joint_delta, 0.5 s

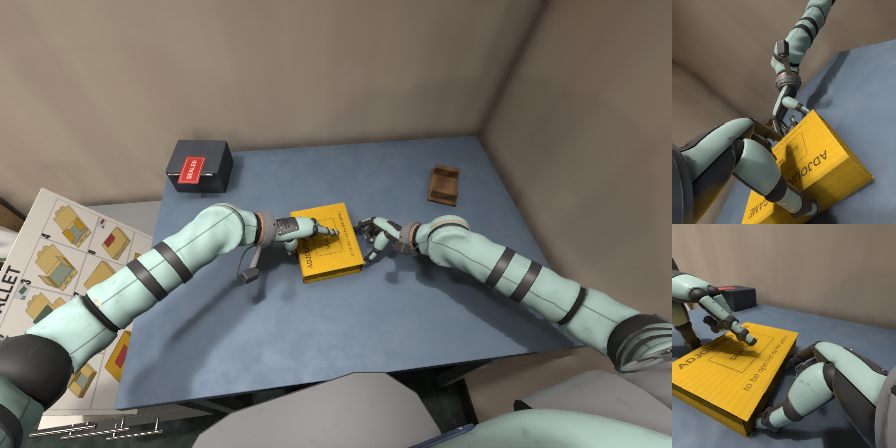R joints 8 47 -28 106 60 -36 54, 432 -188 796, 2 66 -75, 100 -4 -1, 43, tips 11 1 105, 11 77 105, 5 37 59. L joints 48 21 -56 79 97 -44 -37, 446 -94 824, 4 -37 -93, -9 93 -37, 58, tips 13 8 103, 13 -89 104, 5 -37 62. Torso joints 273. Base. Head -17 50. Camera 115 -24 1390, 54 -19 -82, -29 -96 3

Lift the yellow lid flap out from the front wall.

R472483534521451473559504t502497498i501503499m500500504 L499499502499502500496502t500502501i500501500m500500500 E501500
